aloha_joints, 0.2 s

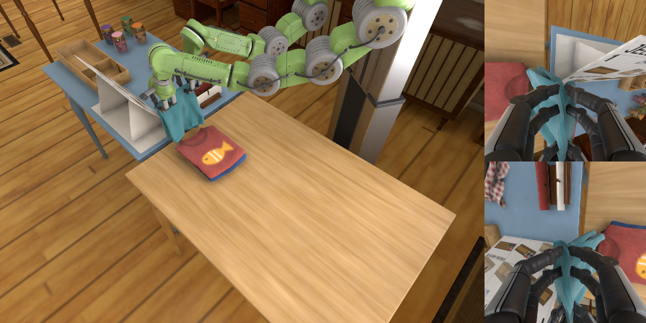R joints -13 3 48 67 111 136 10, 579 -158 218, 24 -25 -94, -54 77 -34, 3, tips 19 -8 145, 18 11 145, -18 12 144, -18 -8 145. L joints -19 42 17 46 163 104 -65, 682 -83 219, 21 -35 -91, 55 -73 41, 2, tips 18 4 145, 18 -13 145, -18 -14 145, -18 7 146. Torso joints 782. Base. Camera 561 864 972, -11 -62 -78, -98 22 -4
[-0.338, 0.731, 0.296, 0.801, 2.839, 1.810, -1.141, 0.01, 0.018, 0.004, 0.145, 0.018, -0.013, 0.145, -0.018, -0.014, 0.145, -0.018, 0.007, 0.146, -0.231, 0.047, 0.845, 1.172, 1.939, 2.369, 0.177, 0.02, 0.019, -0.008, 0.145, 0.018, 0.011, 0.145, -0.018, 0.012, 0.144, -0.018, -0.008, 0.145, 0.782, 0.000, 0.000, 0.000]

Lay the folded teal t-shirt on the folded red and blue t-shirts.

[-0.342, 0.722, 0.286, 0.806, 2.843, 1.781, -1.103, 0.00, 0.018, -0.019, 0.129, 0.018, 0.022, 0.124, -0.018, 0.021, 0.124, -0.018, -0.029, 0.121, -0.219, 0.043, 0.818, 1.188, 1.982, 2.323, 0.171, 0.00, 0.019, 0.017, 0.131, 0.018, -0.023, 0.123, -0.018, -0.021, 0.124, -0.018, 0.024, 0.123, 0.782, 0.000, 0.000, 0.000]
